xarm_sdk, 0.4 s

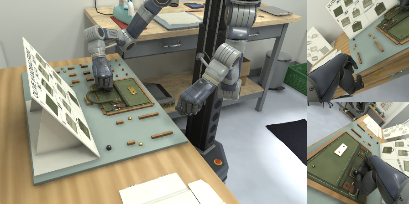R 483 -126 23, 0 -1 -100, 35 94 -1, 0, tips 14 38 105, 18 60 107, 6 45 70, -10 41 62, -22 41 56. L 419 271 75, 0 0 -100, -97 26 0, 10, tips 18 -29 107, 17 -65 108, 7 -43 74, -10 -40 66, -21 -39 60. Base. Camera 1077 736 640, -60 -58 -55, -72 70 4
right.set_servo_cartesian([483.0, -125.6, 22.8, -179.6, 0.2, 159.5])
right.set_gripper_position(0)
right.move_thumb(13.9, 38.0, 105.2)
right.move_index(18.3, 59.7, 107.3)
right.move_middle(6.5, 44.7, 69.6)
right.move_ring(-9.6, 40.6, 62.4)
right.move_little(-21.8, 41.1, 56.3)
left.set_servo_cartesian([418.9, 271.3, 74.8, -179.9, -0.2, -104.9])
left.set_gripper_position(89)
left.move_thumb(17.9, -29.1, 106.8)
left.move_index(17.5, -65.0, 107.8)
left.move_middle(6.6, -43.2, 74.3)
left.move_ring(-9.8, -39.9, 66.4)
left.move_little(-21.4, -38.7, 59.9)
base.move(0.0, 0.0, 0.0)

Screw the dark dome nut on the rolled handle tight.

right.set_servo_cartesian([478.5, -123.9, 23.4, -179.6, 0.1, 159.7])
right.set_gripper_position(74)
right.move_thumb(15.5, 32.3, 105.1)
right.move_index(20.0, 67.1, 107.2)
right.move_middle(6.4, 44.7, 69.2)
right.move_ring(-9.6, 41.0, 62.0)
right.move_little(-21.7, 41.1, 56.3)
left.set_servo_cartesian([417.6, 271.5, 75.4, -179.9, -0.2, -104.9])
left.set_gripper_position(93)
left.move_thumb(17.9, -29.2, 106.7)
left.move_index(17.4, -64.9, 107.7)
left.move_middle(6.6, -43.3, 74.5)
left.move_ring(-9.8, -39.9, 66.3)
left.move_little(-21.2, -38.7, 59.9)
base.move(-0.3, 0.0, 0.0)
